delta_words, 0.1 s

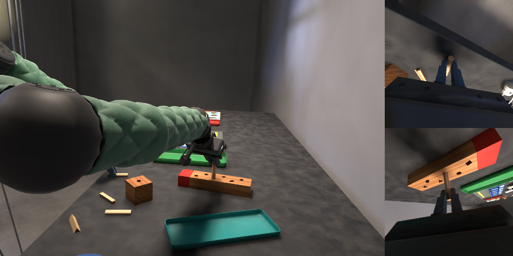R 86 338 875, 35 75 56, -85 0 53, 11. L -262 419 939, 35 93 4, -13 0 99, 12. Camera 437, 1 25 97, 100 -4 0

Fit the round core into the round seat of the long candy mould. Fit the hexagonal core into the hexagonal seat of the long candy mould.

R down 2 close 11 L right 0 close 12
